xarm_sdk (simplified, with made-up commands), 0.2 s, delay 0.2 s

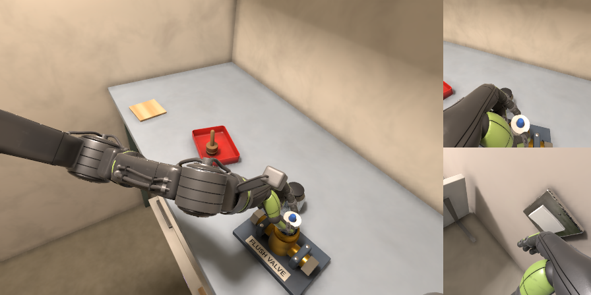R 589 -227 1211, 90 42 -7, 43 -87 25, 96, tips 15 -12 123, 21 106 124, 4 106 125, -13 107 122, -28 104 102. L 555 -19 935, 44 -51 -74, -75 -66 0, 18, tips 16 -23 124, 16 -67 125, 6 -44 66, -10 -42 59, -22 -40 54. Camera 290 -188 1359, 37 64 -67, 89 -46 6
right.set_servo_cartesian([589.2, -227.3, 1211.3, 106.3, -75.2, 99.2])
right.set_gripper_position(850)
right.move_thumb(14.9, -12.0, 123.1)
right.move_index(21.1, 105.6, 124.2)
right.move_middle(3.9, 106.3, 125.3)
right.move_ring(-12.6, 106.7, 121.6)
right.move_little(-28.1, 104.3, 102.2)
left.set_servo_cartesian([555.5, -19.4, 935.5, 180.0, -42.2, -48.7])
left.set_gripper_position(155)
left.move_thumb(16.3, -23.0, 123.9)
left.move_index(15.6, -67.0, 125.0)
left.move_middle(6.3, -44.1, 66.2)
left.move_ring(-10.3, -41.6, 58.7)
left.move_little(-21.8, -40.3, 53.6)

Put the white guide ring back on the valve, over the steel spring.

right.set_servo_cartesian([589.4, -227.5, 1211.2, 106.1, -75.1, 99.4])
left.set_servo_cartesian([555.8, -19.0, 933.3, 179.9, -42.2, -48.2])
left.set_gripper_position(173)
left.move_thumb(16.5, -20.8, 124.1)
left.move_index(15.7, -69.8, 125.3)
left.move_middle(6.3, -44.2, 65.4)
left.move_ring(-10.2, -41.2, 59.1)
left.move_little(-21.8, -40.2, 53.8)
